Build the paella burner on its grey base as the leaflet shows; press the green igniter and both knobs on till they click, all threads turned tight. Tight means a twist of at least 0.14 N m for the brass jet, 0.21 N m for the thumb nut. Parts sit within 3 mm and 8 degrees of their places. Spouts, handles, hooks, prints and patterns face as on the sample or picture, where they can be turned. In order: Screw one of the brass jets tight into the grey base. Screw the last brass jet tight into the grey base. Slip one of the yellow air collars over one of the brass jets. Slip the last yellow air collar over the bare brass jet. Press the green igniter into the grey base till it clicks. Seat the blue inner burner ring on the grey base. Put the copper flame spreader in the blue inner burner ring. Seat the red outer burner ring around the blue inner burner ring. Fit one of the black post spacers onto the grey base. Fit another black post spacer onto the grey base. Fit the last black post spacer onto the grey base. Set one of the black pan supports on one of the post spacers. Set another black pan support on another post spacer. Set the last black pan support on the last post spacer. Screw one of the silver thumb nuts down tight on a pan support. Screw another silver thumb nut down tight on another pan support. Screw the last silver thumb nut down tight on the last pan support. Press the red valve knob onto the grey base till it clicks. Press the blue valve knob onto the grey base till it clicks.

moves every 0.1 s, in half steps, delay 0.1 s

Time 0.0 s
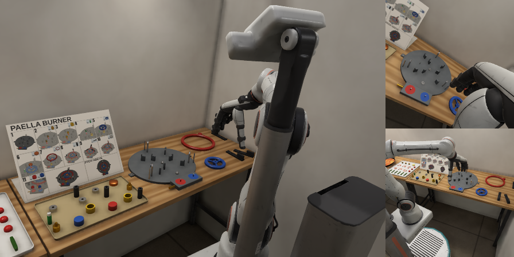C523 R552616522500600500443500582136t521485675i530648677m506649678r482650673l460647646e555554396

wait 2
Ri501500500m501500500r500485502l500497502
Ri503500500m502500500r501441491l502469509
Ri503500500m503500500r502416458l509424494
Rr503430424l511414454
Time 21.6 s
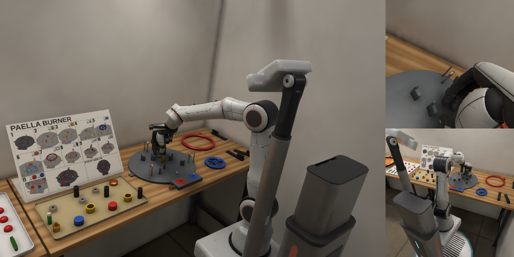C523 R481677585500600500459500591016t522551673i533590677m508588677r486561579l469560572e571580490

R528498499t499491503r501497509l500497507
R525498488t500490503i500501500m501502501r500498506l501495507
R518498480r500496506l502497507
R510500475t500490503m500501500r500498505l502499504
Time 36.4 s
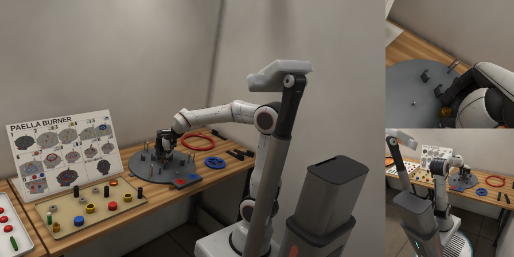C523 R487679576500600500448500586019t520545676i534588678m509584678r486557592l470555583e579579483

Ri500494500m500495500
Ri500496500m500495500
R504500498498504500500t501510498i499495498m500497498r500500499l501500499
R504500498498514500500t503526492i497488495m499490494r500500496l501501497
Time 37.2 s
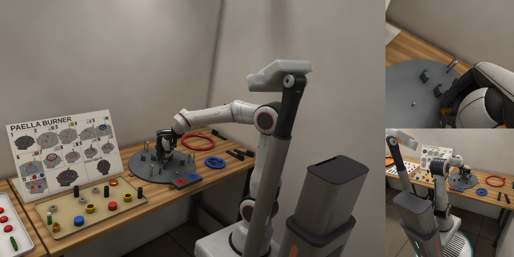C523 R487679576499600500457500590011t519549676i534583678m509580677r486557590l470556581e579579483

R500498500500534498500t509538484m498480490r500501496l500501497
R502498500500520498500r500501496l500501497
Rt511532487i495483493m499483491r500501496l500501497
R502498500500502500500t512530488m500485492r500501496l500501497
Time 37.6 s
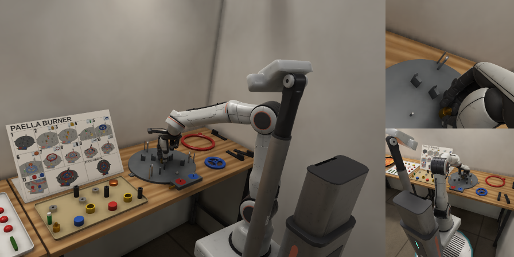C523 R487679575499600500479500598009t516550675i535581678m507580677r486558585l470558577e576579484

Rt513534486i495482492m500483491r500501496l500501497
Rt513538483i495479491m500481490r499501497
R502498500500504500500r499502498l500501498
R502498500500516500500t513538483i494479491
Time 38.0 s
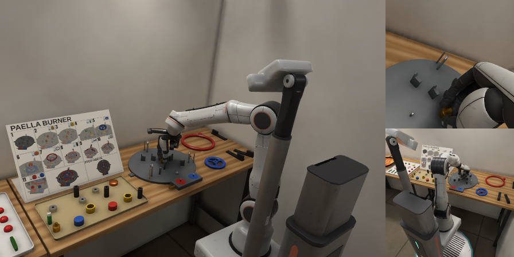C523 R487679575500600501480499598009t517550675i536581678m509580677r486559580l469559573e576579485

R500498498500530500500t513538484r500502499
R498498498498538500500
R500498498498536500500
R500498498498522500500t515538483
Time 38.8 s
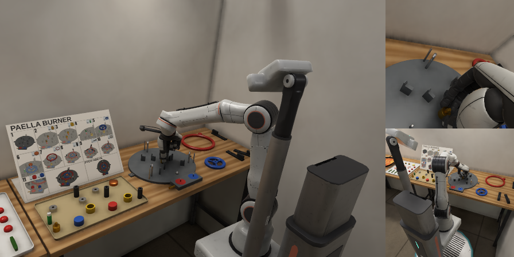C523 R487679575500600501507499600009t515550675i534582678m510580677r486561579l469560572e571580487

Rt518538483i495476490m499485492
Rt514530489i496482493m500489495
Rt505510497i498494498m500496498
R500496500t500499500i500501500m500501500
Rt500499500i500501500m500502500
Rt501499500i500502500m500502500
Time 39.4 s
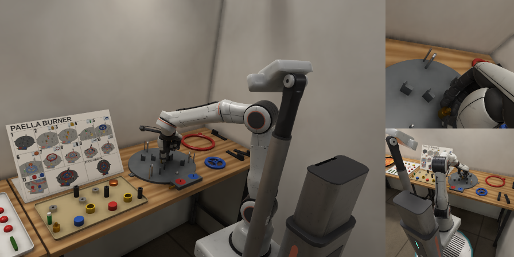C523 R487679575500600501507499600010t515549675i535584678m508577676r486561579l469560572e571580487

Rt501498500i499502500m500503500
Rt502495500i499505500m500508500r500499502l500499502
Rt504492501i499507500m501513501
Rt505495501i500505500m501513501r500497509l501497507
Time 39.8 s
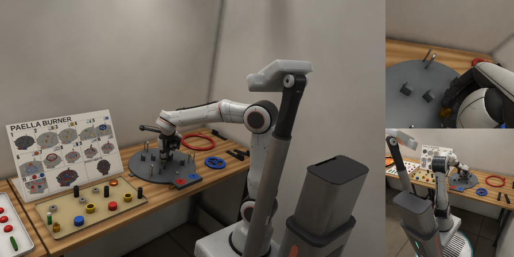C523 R487678575500600501508499600020t516545676i534588678m508584676r486560580l468559573e571580487

Rm501506501r500498506l502496506
Rl501498507
R502498498t501500500m500498501r500498505l501499505
R502488498l500501504
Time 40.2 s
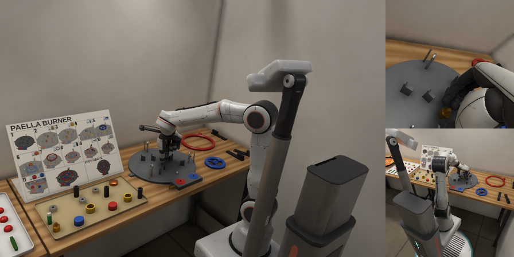C523 R487679575500600501508499600030t521541676i534592678m509592678r486557588l469556581e571580487

R502474498r500499504l501500503
R500452498r500500502
R497436490498496500500t500498501i500501500m500502500r500501502
R485428473498488500500
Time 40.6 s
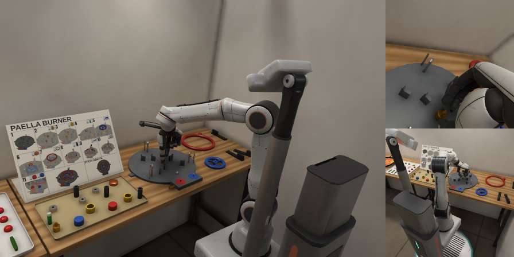C523 R486669574500600500506500600030t521541677i534592678m509592678r486556592l470556584e573579485

R474440452500482500500t500499500
R460464431500474500500
R450488416500468500500
R448498410498464500500
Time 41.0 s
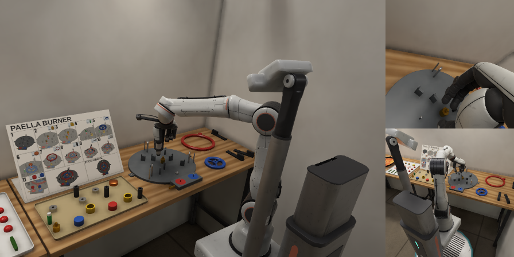C523 R478661561500600501488499599032t521540677i534593678m509593678r486557593l470556584e578579481

R445500409498464500500
R445500409498464502500
R447500408498464502500
R447500408498464502500
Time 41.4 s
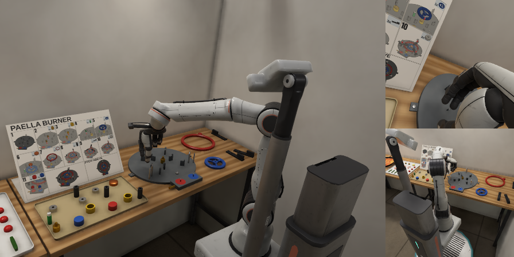C523 R467661543500600501465499594032t521540677i534593678m509593678r486557593l470556584e579578480

R448500410498464500500
R446502411496464500500
R446502411496464502500
R445500407496464502500
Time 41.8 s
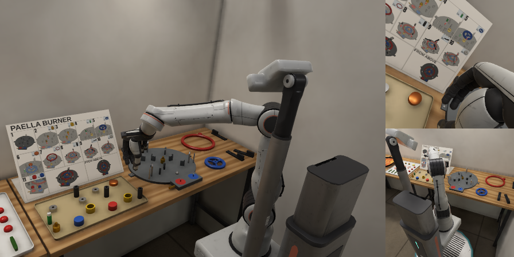C523 R455661524501600501442499581032t521540677i534593678m509593678r486557593l470556584e579578479

R445498407498464502500
R445500409498464502500
R446500411496464502500
R448498410496464502500
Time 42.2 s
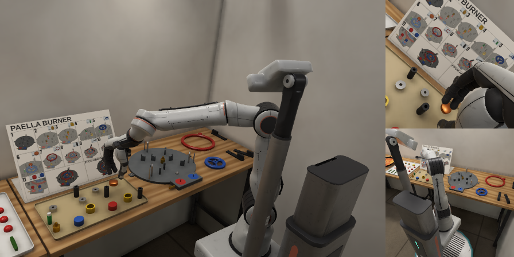C523 R441661502500600501420500560032t521540677i534593678m509593678r486557593l470556584e573579479

R445500409496464502500
R445500409498462502500
R446500411498464502500
R446500411496464502500
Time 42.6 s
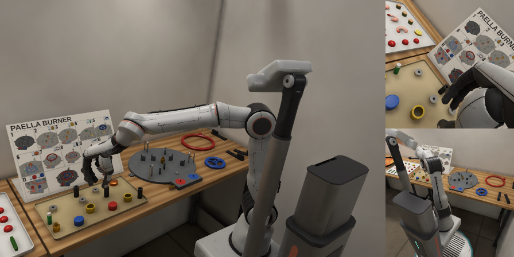C523 R429661482500600502407500536032t521540677i534593678m509593678r486557593l470556584e564581477

R446500411496464500500
R445500409498464502500
R446500411498466502500
R448500416496468502500
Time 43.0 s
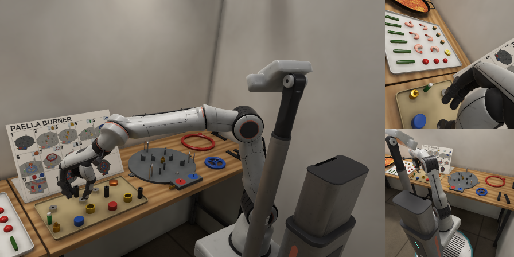C523 R417661462501600502401501510032t521540677i534593678m509593678r486557593l470556584e553584474

R453504424496470502500
R465520443496476502500
R479538464496484502500
R488540483
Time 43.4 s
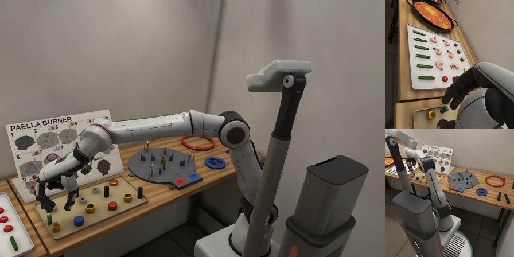C523 R409664450501600501400501493032t521540677i534593678m509593678r486557593l470556584e545588472

R498530496
R500514502498500502500
hold
hold
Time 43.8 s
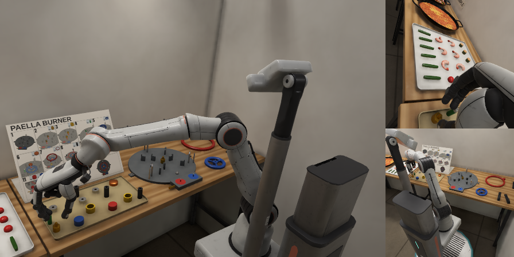C523 R408669448500600500400500491032t521540677i534593678m509593678r486557593l470556584e543589471

hold
R500510502
R498524502
R498540502
R498546502t501503500i500496500m500497500
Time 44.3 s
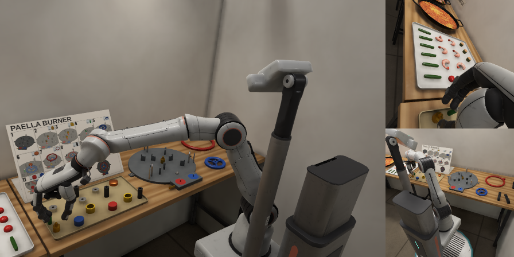C523 R408672449500600500400500491032t521540677i534593678m509593678r486557593l470556584e542590471

R500542502t501509500i500491500m500491500
R502528502t500512500i500488500m500487500
R502510502t500503499i499498499m500498499
R502502502t500505498i499498498m500500498r500501498l500500498
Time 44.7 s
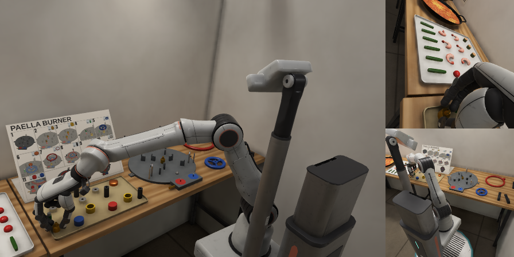C523 R407681449500600500400500491017t521547677i534585679m509585678r486557593l470556584e540591471

Rt501505498i499498498m500500498r500501496l500500497
Rt501509498i499493499m500495499r500500496l500500496
Ri499492499m500494499r500500496l501501496
Rt500509498r500500496l501501496
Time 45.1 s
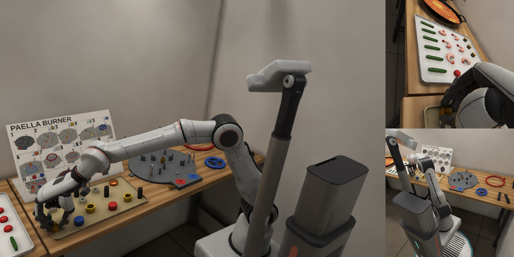C523 R407681449499600500400499491015t522550676i534586678m509586677r486557590l470556581e540591471

Rt500510498i499492498r499501496
Rt501511497i498492497m500495498r499501497l500501497
R502498500t501512496m500494497r499501498
R502488500t501513496i498491497m500493497r500502498
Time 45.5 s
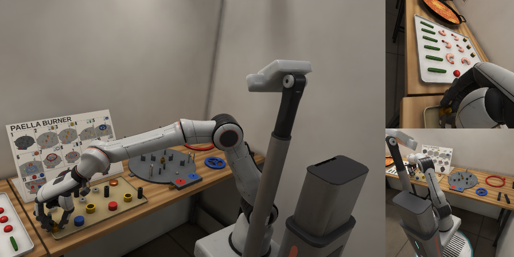C523 R407681449499600500400499491014t521550676i534585679m509585678r486558585l470557577e540591471

R502474500r500502498l500501499
R504448502t501514496i498490497
R507430505t502516495m499492497r500501498l500501499
R518420518500496500500
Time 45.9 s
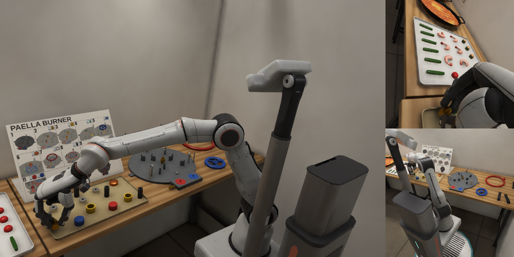C523 R408674449499600500400499491013t521550676i534584678m509584678r486560583l469558575e542589472

R531426535500490500500t502518494i498490496m499491496l501500499
R551452556500486500500
R567478570500482498500t502520493i498489496m500491496r499501498l500500498
R574492582500480498500
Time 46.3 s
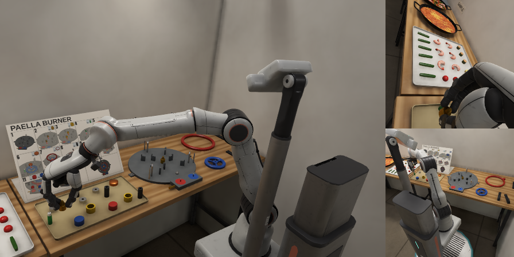C523 R414662456499600500401499485013t521550676i534584678m508584677r486560582l469559574e549586475

R574496582500478498500
R574498582500478498500
R574500582500480498500
R576500581500480498500
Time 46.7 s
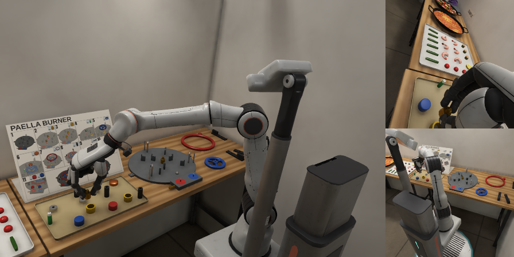C523 R430661473498600500405499469012t521550676i534584678m508584677r485561580l468559573e563581480

R576500581500480496500
R576498581500478496500
R574500580500478496500
R576500583500480496500
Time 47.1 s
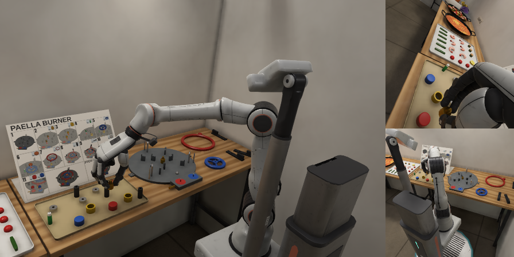C523 R447661492498600500412498453012t521550676i534584678m508584677r485561580l468559573e573579482

R574500582500480496500
R574500580502480496500
R576500581502478496500
R574500582500480496500
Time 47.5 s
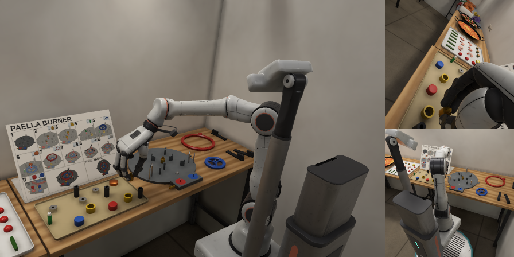C523 R463661509498600500420498440012t521550676i534584678m508584677r485561580l468559573e576579483

R574500584500480496500
R576500583502478496500
R576500581502478496500
R574502580500480496500
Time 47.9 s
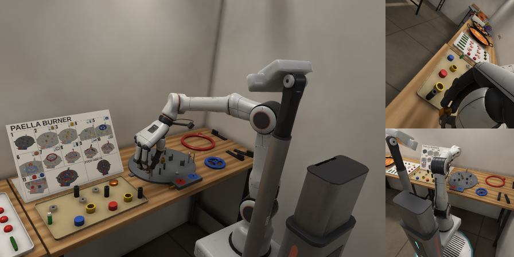C523 R479661526498600500431498428012t521550676i534584678m508584677r485561580l468559573e575579487

R574502582500480496500
R574502582501480494500
R574502580501480494500
R565512570500482496500
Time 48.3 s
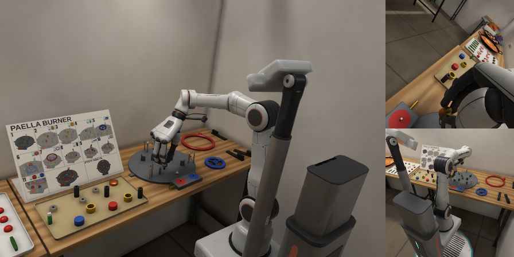C523 R495661544498600500442499418012t521550676i534584678m508584677r485561580l468559573e573580494

R554526559500484496500
R538544541502490496500
R522556524502494496500
R511548509
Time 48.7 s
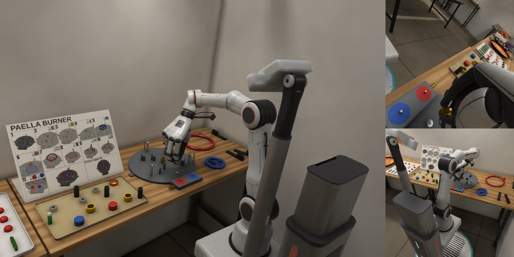C523 R505668554498600499450499413012t521550676i534584678m508584677r485561580l468559573e571582501

R504532502
R502514500
hold
hold
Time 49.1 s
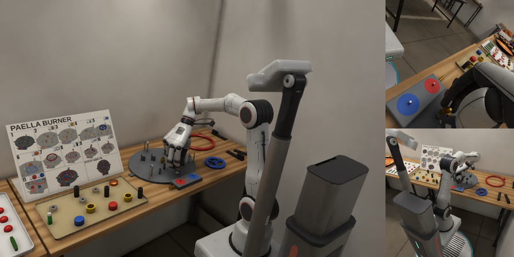C523 R506674555500600500451499413012t521550676i534584678m508584677r485561580l468559573e570583502

hold
R504502500
R504506502498500502500
R504508502
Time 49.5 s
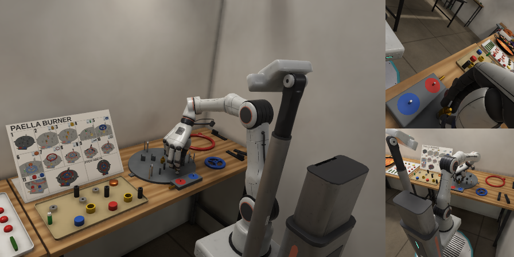C523 R506674555499600500451499413012t521550676i534584678m508584677r485561580l468559573e570583502

R502510502
R502510500500500502500
R502508500
R504506500500510500500
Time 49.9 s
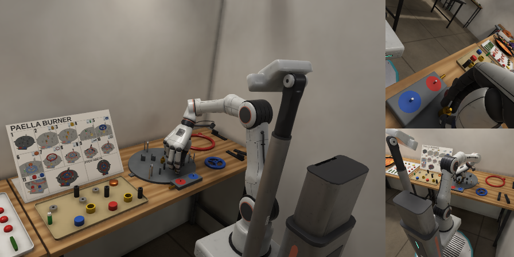C523 R506676556498600499451498413012t521550676i534584678m508584677r485561580l468559573e570583503

R502506498500522500500
R504506498500526500500
R504506498500524500500
R502506498502516500500
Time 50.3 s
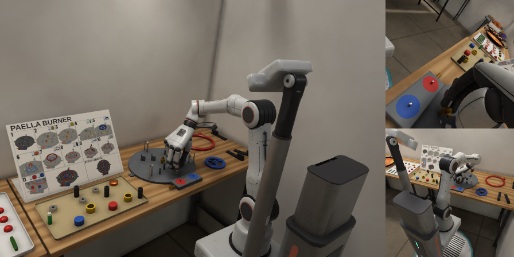C523 R506676556498600499439498421012t521550676i534584678m508584677r485561580l468559573e572582501

hold
hold
R502502502
Rt502515496i498491498m500493497r500500499
